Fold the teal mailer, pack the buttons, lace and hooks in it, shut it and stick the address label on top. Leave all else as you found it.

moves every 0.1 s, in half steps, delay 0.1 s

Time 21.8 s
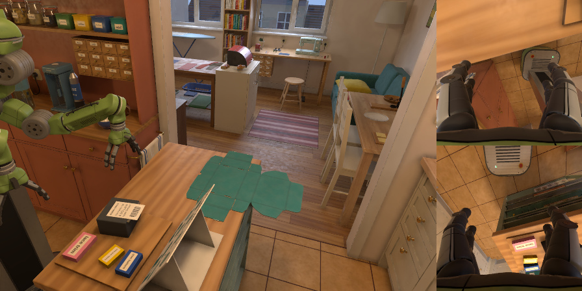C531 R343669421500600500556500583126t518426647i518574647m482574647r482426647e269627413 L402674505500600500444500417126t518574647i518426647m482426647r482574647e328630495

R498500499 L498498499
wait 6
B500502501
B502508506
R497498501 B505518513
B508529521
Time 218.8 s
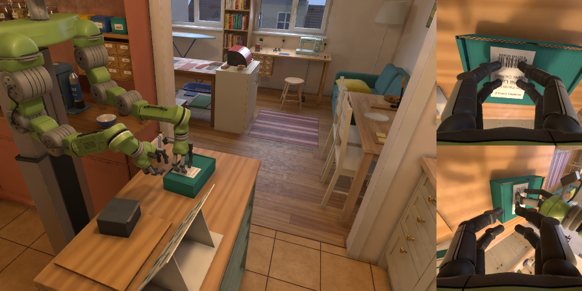C531 R450660474538577552525438574019t518483646i518518647m482518646r482482647e359634473 L468684505502600500531500595026t518521647i518479647m482479647r482521647e402625549

L503452566499494489500m500499500
L504458587496492486500m500499500
L506464602496492486500
L507466607496492484500
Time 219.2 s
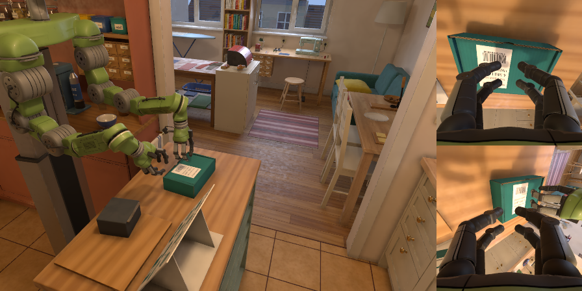C531 R450660474538577552525438574019t518483646i518518647m482518646r482482647e359634473 L469675515508600499528499596027t518521647i518478647m482479647r482521647e397626556

L509468605496492484500
L510468604496492484500
L508466603499490483500
L505466604499490483500
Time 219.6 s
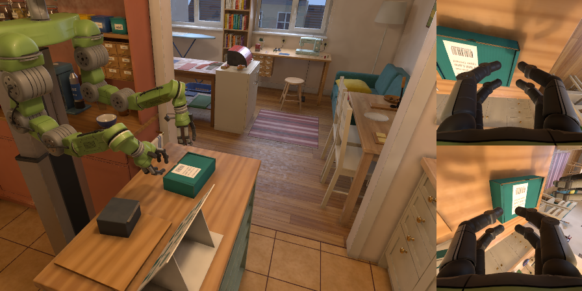C531 R450660474538577552525438574019t518483646i518518647m482518646r482482647e359634473 L472667540522598495522500598027t518521647i518478647m482479647r482521647e389630568

L504474581498494487500
L501486538
L500498508
hold
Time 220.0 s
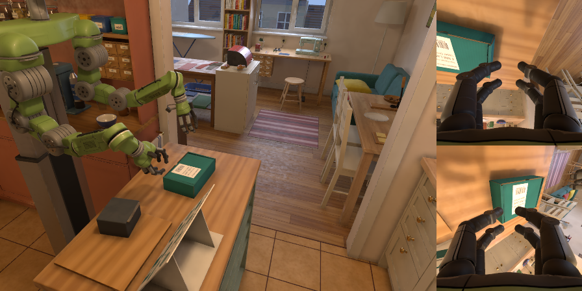C531 R450660474538577552525438574019t518483646i518518647m482518646r482482647e359634473 L473661556531595494517500598027t518521647i518478647m482479647r482521647e384632574

hold
hold
hold
R493496502
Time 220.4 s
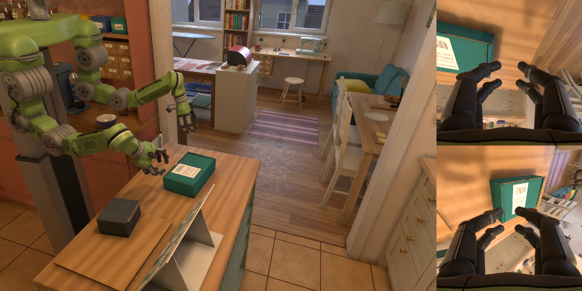C531 R450660474538577552525438574019t518483646i518518647m482518646r482482647e359634473 L473662556531595495517499598027t518521647i518478647m482479647r482521647e384632574

L498498499
hold
R498500499
hold
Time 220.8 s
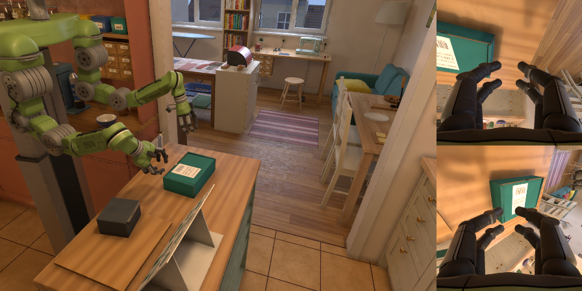C531 R449660474538577552525438574019t518483646i518518647m482518646r482482647e359634473 L473661556531595495517499598027t518521647i518478647m482479647r482521647e384632574

hold
hold
hold
hold
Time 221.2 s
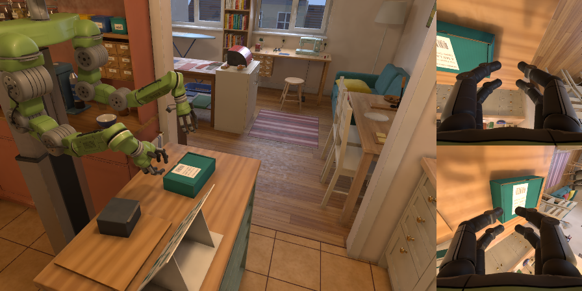C531 R449660474538577552525438574019t518483646i518518647m482518646r482482647e359634473 L473661556531595495517499598027t518521647i518478647m482479647r482521647e384632574

hold
hold
hold
hold
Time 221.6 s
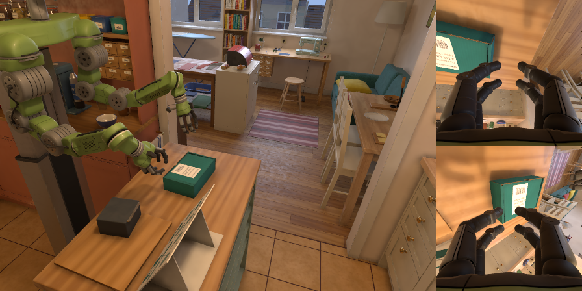C531 R449660474538577552525438574019t518483646i518518647m482518646r482482647e359634473 L473661556531595495517499598027t518521647i518478647m482479647r482521647e384632574

done
